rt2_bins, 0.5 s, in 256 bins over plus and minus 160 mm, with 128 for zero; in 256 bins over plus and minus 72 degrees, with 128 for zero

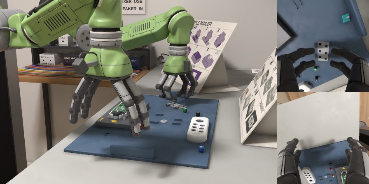R 459 -308 108, 0 0 -100, -97 22 0, 126, tips 18 -74 147, 18 74 147, -18 74 147, -18 -74 147. L 522 146 30, 0 0 -100, 59 81 0, 38, tips 18 27 131, 18 -27 131, -18 -27 131, -18 27 131. Base. Camera 692 -898 331, -27 93 -25, 96 28 -1

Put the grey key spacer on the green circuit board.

0 128 128 128 128 128 128 1 128 128 128 128 128 128 128 128 128 128 128 128 128 129 109 128 128 128 178 128 128 128 128 128 128 128 128 128 128 128 128 128 128 128
